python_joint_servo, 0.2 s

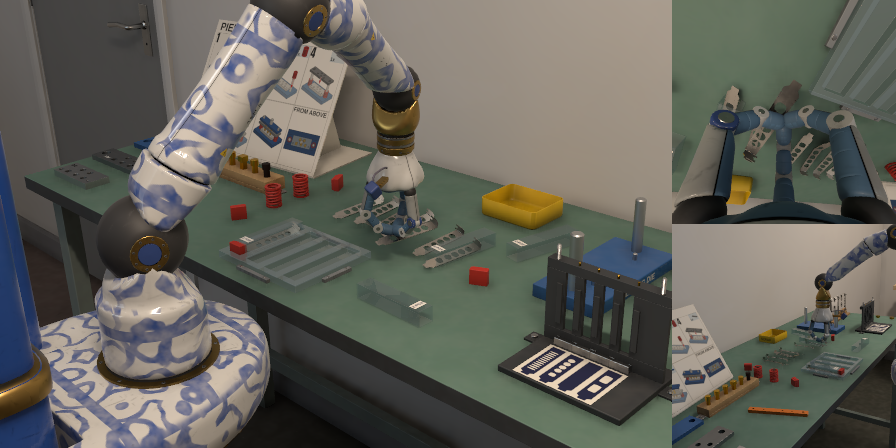R joints 22 35 32 100 -19 50 -64, 538 33 46, 2 6 -100, 14 99 6, 0, tips 0 -8 132, 7 4 135, -6 3 135. Torso joints 497. Base. Camera -448 -943 663, 61 69 -40, 74 -67 -4
arm.servo_j([0.384, 0.602, 0.566, 1.739, -0.328, 0.876, -1.125])
arm.gripper.move(0.000)
arm.move_thumb(0.000, -0.008, 0.132)
arm.move_index(0.007, 0.004, 0.135)
arm.move_middle(-0.006, 0.003, 0.135)
torso.move(0.497)
base.move(0.000, 0.000, 0.000)

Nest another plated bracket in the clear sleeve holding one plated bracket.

arm.servo_j([0.465, 0.495, 0.581, 1.918, -0.302, 0.813, -1.161])
arm.move_thumb(0.000, -0.004, 0.131)
arm.move_index(0.000, 0.000, 0.130)
arm.move_middle(0.001, 0.000, 0.130)
